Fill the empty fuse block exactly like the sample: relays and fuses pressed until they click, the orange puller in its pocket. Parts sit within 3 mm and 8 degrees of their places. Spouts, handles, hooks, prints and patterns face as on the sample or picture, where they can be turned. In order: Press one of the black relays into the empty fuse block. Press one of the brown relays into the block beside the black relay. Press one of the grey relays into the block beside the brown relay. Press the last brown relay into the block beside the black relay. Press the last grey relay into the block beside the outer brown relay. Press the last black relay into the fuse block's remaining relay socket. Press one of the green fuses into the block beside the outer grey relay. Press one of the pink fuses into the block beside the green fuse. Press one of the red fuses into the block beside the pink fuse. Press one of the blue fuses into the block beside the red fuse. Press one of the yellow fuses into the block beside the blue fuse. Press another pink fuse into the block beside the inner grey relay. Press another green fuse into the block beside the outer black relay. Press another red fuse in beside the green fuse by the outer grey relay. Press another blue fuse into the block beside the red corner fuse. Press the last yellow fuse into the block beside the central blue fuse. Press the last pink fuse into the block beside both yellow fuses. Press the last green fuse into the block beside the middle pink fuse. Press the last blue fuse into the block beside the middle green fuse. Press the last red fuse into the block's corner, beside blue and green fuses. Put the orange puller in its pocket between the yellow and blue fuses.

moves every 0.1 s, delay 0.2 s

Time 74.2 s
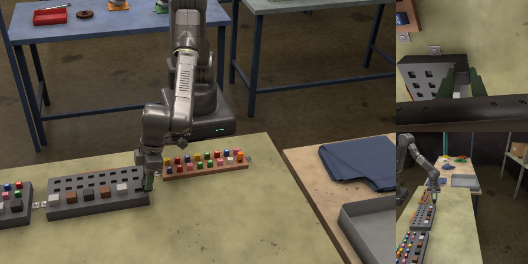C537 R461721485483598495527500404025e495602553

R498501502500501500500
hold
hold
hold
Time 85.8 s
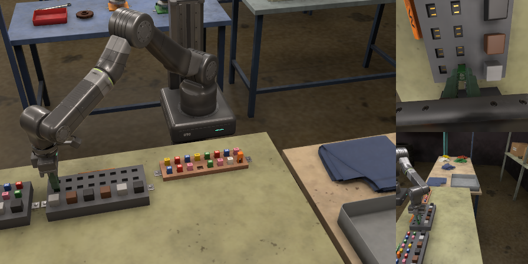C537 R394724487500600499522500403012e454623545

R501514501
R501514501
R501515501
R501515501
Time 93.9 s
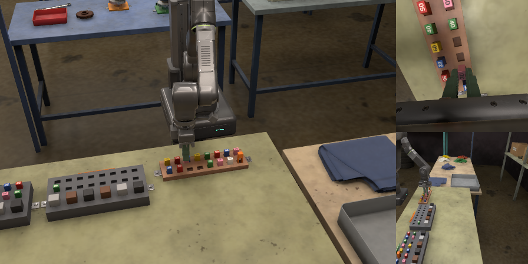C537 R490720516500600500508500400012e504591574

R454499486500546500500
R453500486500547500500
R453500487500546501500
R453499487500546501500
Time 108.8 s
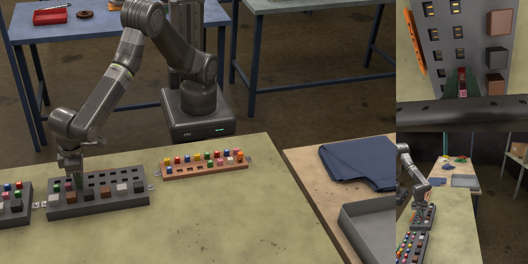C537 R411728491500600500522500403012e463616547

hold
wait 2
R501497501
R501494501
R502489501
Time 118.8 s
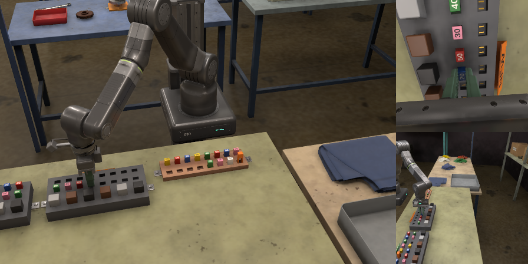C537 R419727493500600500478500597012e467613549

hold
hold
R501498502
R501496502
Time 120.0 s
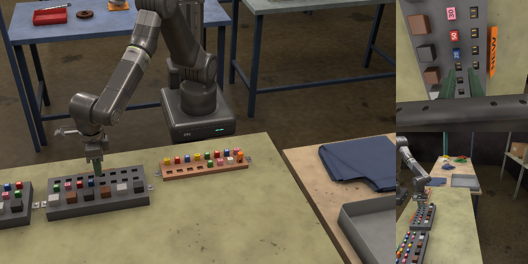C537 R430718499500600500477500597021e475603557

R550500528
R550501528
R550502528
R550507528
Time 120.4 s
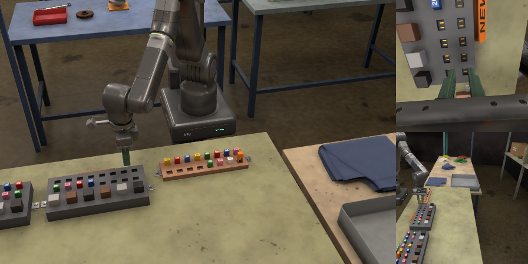C537 R451718510500600500477500597021e487595567

R547513527
R540516522
R531516517
R519511511
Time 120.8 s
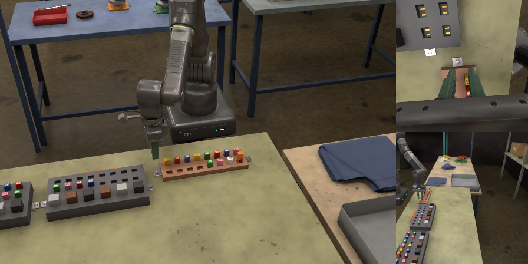C537 R471723521499600500477500597021e495592573

R509506506
R503502502
hold
hold
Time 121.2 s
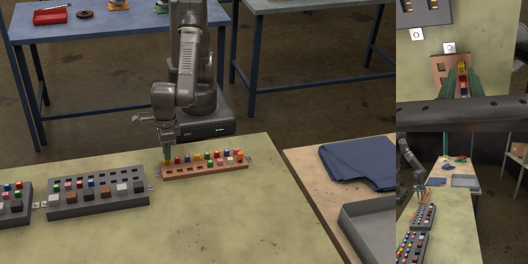C537 R476727524500600500477500597021e497592572

hold
hold
hold
R500501500
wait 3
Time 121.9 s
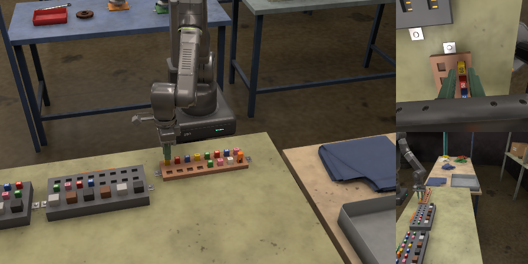C537 R476727524500600500477500597021e497592572

R500500501
R500502501
R500506501
R500508501
R501509501
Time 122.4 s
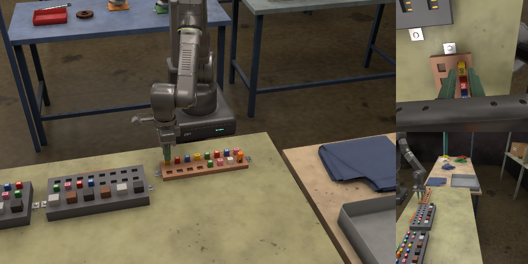C537 R476727524500600500478500597021e497592571

R501509501500500500479
R500507501
R500504500
hold
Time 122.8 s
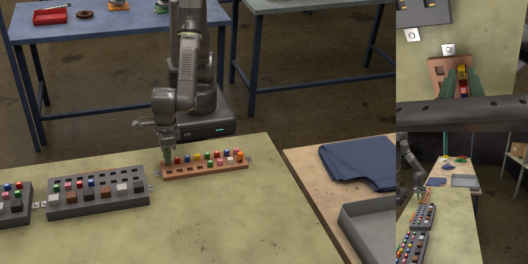C537 R476732524500600501477499597021e497594567

hold
hold
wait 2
R500497501
R500493501
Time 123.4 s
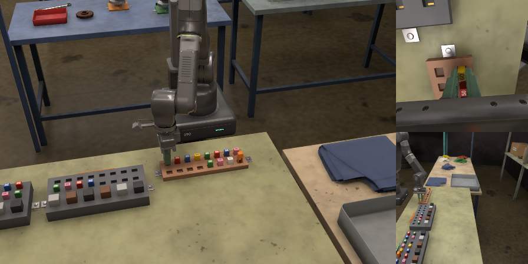C537 R476732524500600500477500597012e497594567

R499486501
R497480499
R491478495
R482481489
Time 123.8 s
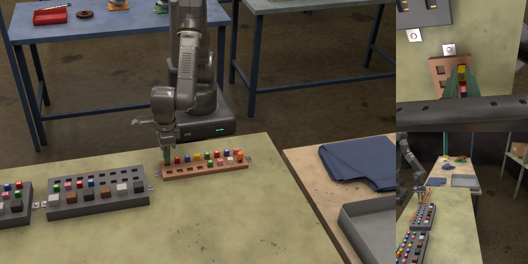C537 R475728524500600500478500597012e497593569

R470489483
R461495477
R455499473
R453500472
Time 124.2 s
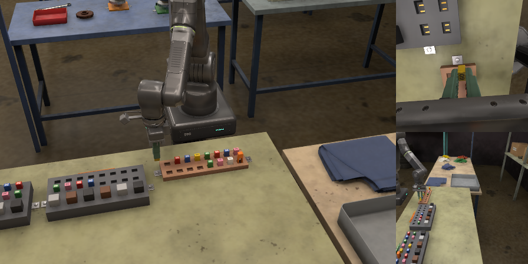C537 R466722518500600501477500597012e494592572

R452500472
R453499473
R455500474
R460501476
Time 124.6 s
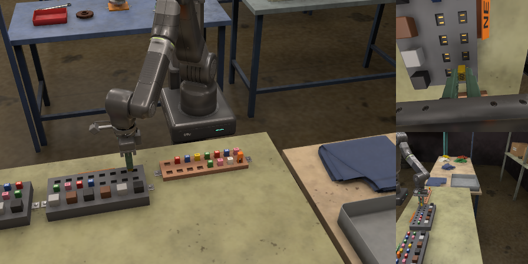C537 R442722504501600501478499597012e481600560

R469503482
R480504489
R490503495
hold
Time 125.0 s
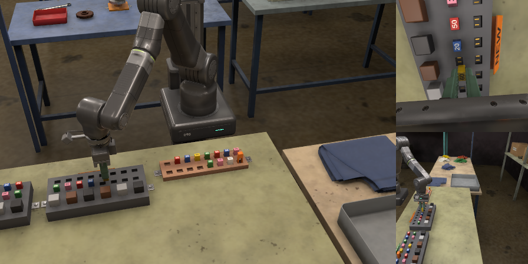C537 R429723496500600501478499597012e474606554

hold
R501499501
hold
hold
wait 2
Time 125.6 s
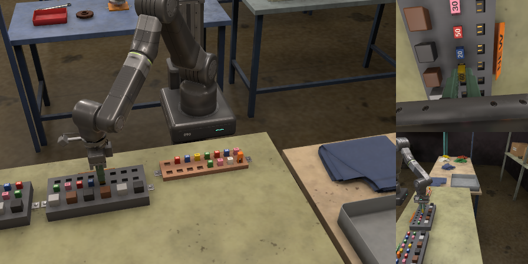C537 R428724495500600501478499597012e473608552

hold
R501499502
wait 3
R501500501
R501502501
R501505501
R500508501
R500510501
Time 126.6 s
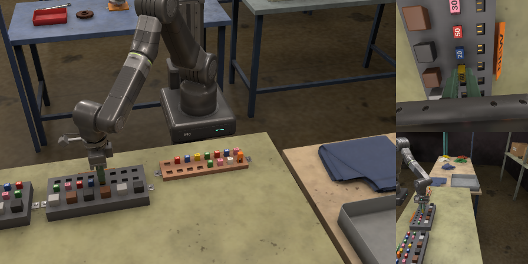C537 R428725495500600501478499597012e472608552

R501512501
R501514501
R501517501
R501518501
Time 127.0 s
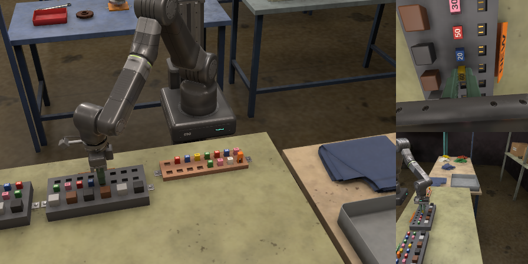C537 R428727495500600500477500597012e472609551

R501515501
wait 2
R501510502
R501505502
R501503502
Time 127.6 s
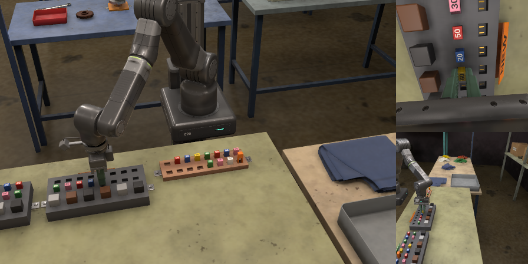C537 R427728495500600500477500597012e472610550

R501501501500501500510
R501500501500501500509
hold
hold
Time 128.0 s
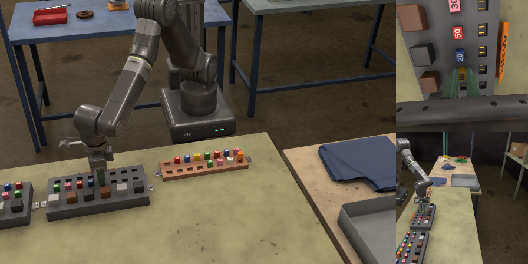C537 R427728495500600500478500597012e472609550

hold
R501497502
R501494502
R502489502
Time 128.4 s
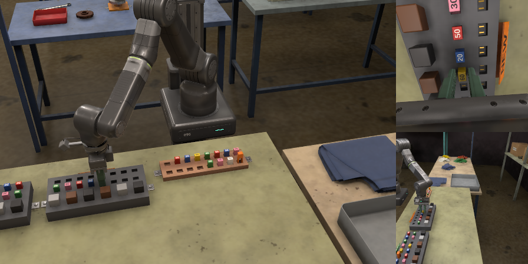C537 R428728495500600500478500598021e472609550

R504485502
R511487504
R521491507
R534495511
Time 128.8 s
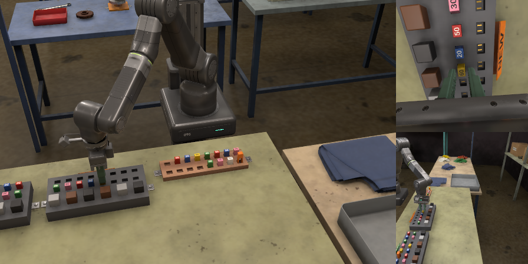C537 R428724495500600500478500598021e473607552

R545498514
R551499516
R553499517
R553499517
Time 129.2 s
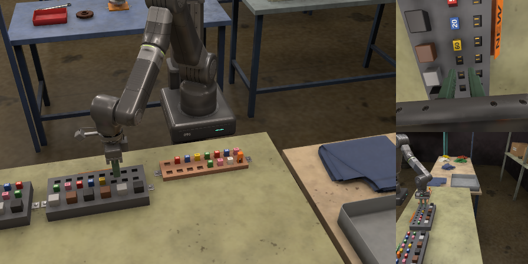C537 R442722499500600500478500598021e481602557

R554499518
R554500518
R554500517
R553499517
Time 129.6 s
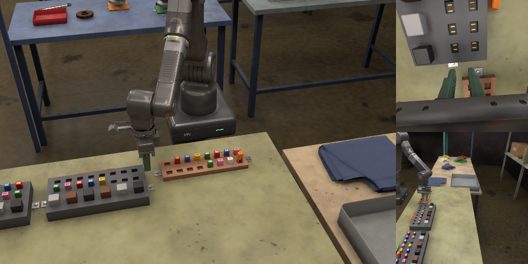C537 R464722506500600500478500598021e492596564

R553499517
R554500517
R554500517
R552502517
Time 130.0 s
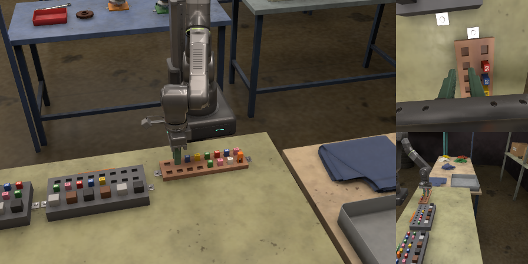C537 R487722513499600500478500598021e503592571

R550505515
R542509513
R533511510
R520509506
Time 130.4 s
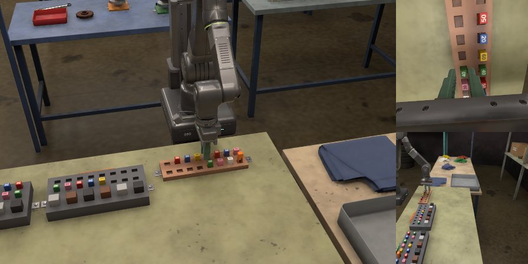C537 R510723520499600500478500598021e512591577

R510505503
hold
R500500501
hold
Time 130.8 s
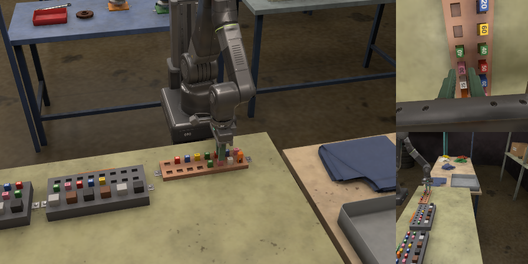C537 R520726523500600500478500598021e517592576

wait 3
R499500500
hold
R499500500
hold
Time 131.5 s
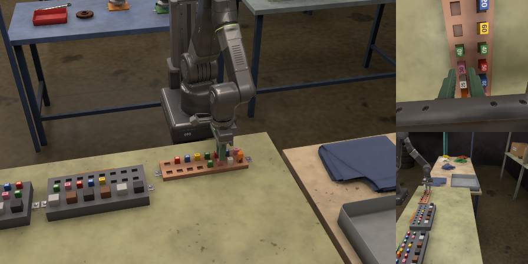C537 R520727523500600500478500598021e517592576

hold
R500501501
R500502501
R500506501500499500500
R500509501
R500510500
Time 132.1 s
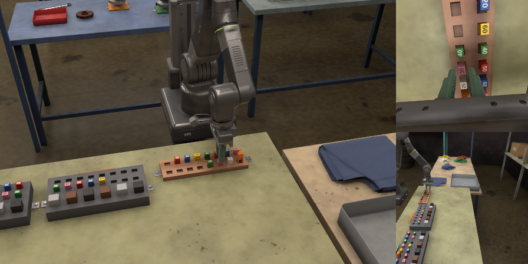C537 R520727523500600500478500598021e517592575

R499509500500500500479
R499507501
R500504501
hold
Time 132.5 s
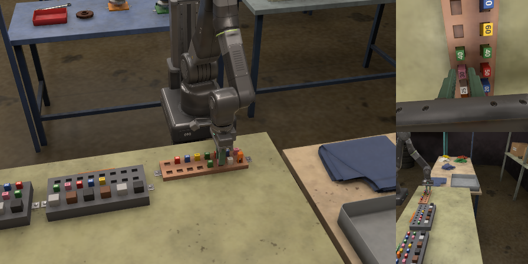C537 R520731523500600500477500597021e518594571

hold
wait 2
R500498500
R500494500
R499485501
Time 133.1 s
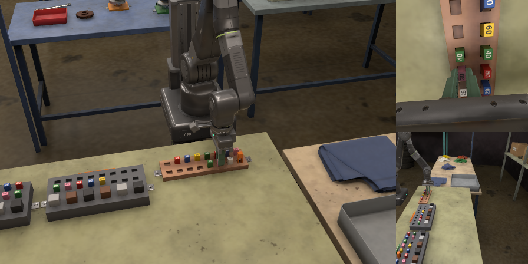C537 R520732523500600500477500597012e519594570

R498478501
R492475499
R485478496
R473485492
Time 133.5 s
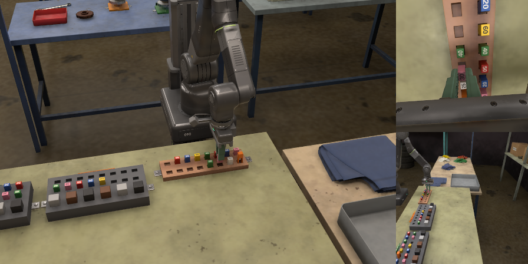C537 R519725523500600500477500597012e517592575

R463493488
R454498486
R450500485
R448500485
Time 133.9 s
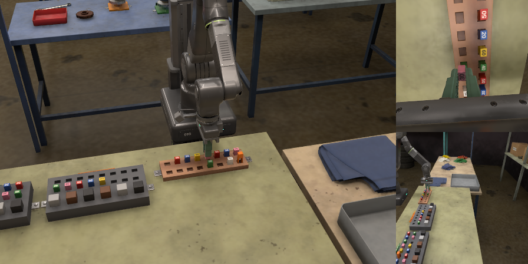C537 R504720518501600500477500597012e509590577

R448500484
R448499484
R448499484
R448500484
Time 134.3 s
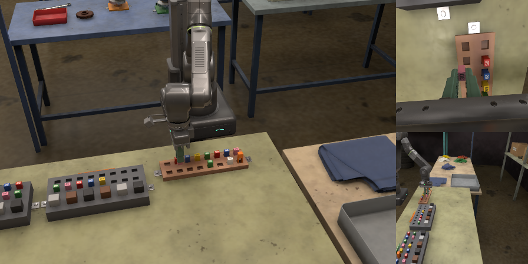C537 R481720511501600501477500597012e500593570

R449501484
R450501484
R452503485
R459506488
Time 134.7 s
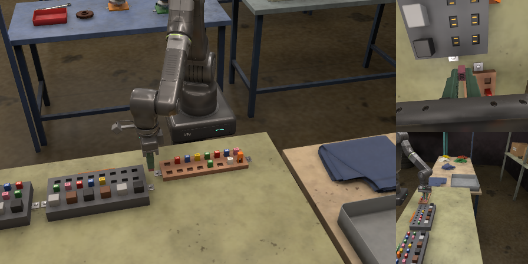C537 R462720504500600501477500597012e492596564

R469507491
R482505495
R492503498
R498501500
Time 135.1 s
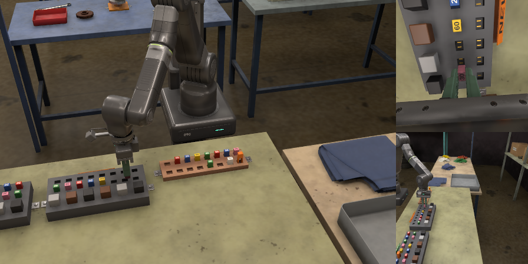C537 R445723499500600501477500597012e483601557

hold
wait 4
R502498502
hold
hold
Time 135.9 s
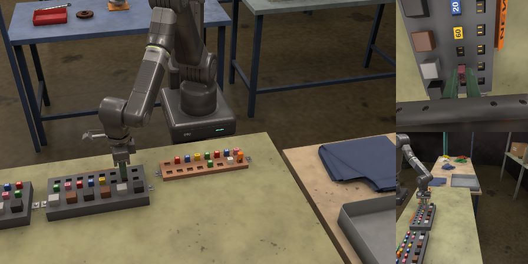C537 R444724499500600500477500597012e481603556

hold
R501501501
R501502501
R501505501
